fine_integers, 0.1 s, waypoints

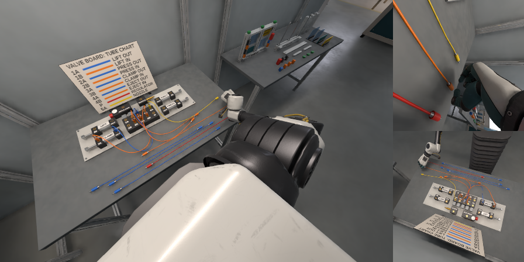R 308 -636 29, -10 -61 -79, 99 -16 0, 10, tips 18 30 107, 18 65 107, 6 43 74, -10 40 66, -21 39 59. Base. Head -45 60. Camera 38 -53 695, 35 -35 -87, -71 -71 0
30764,-63632,2931,20048,17011,-6920,953,1773,2956,10663,1754,6477,10739,647,4341,7392,-985,4008,6621,-2139,3898,5925,0,0,0,-7837,10468

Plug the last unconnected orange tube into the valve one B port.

30664,-63892,1251,20057,16997,-6922,1008,1690,2940,10660,1719,6448,10731,645,4350,7412,-986,4009,6603,-2094,3914,5902,-21,-61,-9,-7791,10449
